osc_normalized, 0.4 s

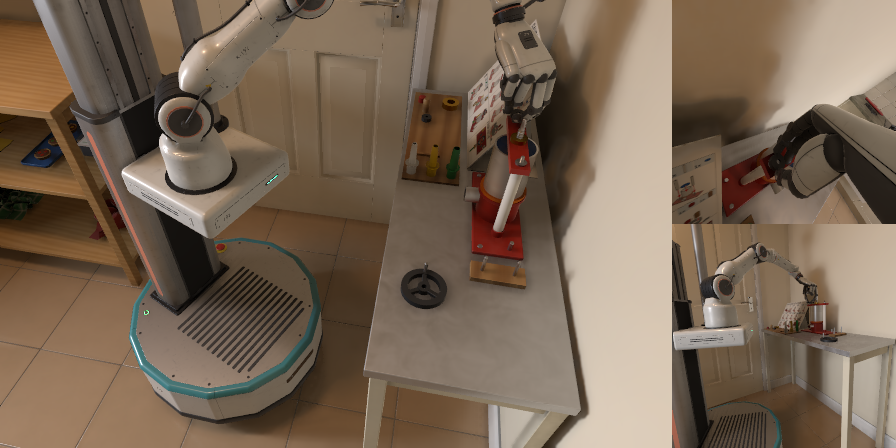R 640 469 995, 0 0 -100, 85 -53 0, 16, tips 13 45 175, 35 86 178, 8 79 177, -14 61 79, -32 59 72. Base. Camera 840 -543 1594, -40 57 -71, 82 57 -1

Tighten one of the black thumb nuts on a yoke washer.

[0.000, 0.000, -0.003, 0.000, 0.000, 0.000, 0.63, -0.012, -0.051, 0.004, 0.002, 0.045, 0.005, -0.001, 0.043, 0.002, 0.000, 0.000, 0.000, -0.001, -0.003, 0.007, 0.000, 0.000, 0.000]
